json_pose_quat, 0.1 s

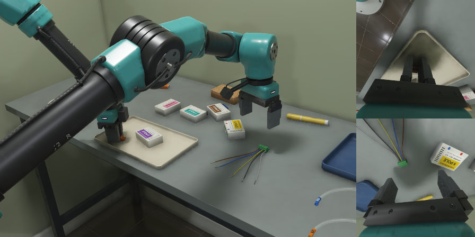R 822 -337 867, 0 -1 -100, 33 94 -1, 94. L 628 39 798, 1 0 -100, 91 41 0, 15. Camera -93 -788 1405, 69 56 -46, 59 -80 -8
{"right": {"position": [0.822, -0.337, 0.867], "rotation": [0.000, 0.166, 0.986, -0.006], "gripper": 0.094}, "left": {"position": [0.628, 0.039, 0.798], "rotation": [0.003, 0.545, 0.839, 0.001], "gripper": 0.015}}

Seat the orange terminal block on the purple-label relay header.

{"left": {"position": [0.628, 0.039, 0.800], "gripper": 0.000}}
